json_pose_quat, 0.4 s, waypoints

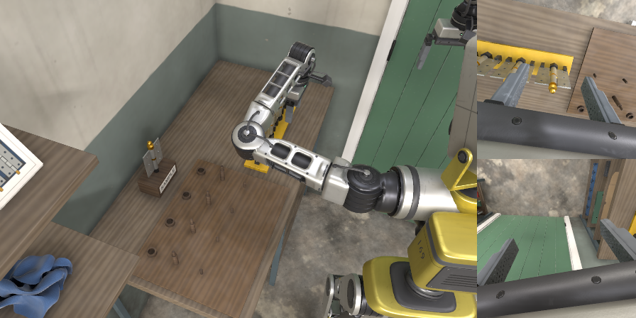R 403 -4 478, 0 0 -100, 0 100 0, 110. L 412 374 267, 0 0 -100, -95 32 0, 70. Base. Camera -503 453 1082, 65 7 -76, 11 -99 0
{"right": {"position": [0.403, -0.004, 0.478], "rotation": [0.000, 0.000, 1.000, 0.000], "gripper": 0.110}, "left": {"position": [0.412, 0.374, 0.267], "rotation": [0.000, -0.584, 0.812, -0.001], "gripper": 0.070}, "base": [0.000, 0.000, 0.000]}

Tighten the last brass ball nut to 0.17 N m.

{"done": true}
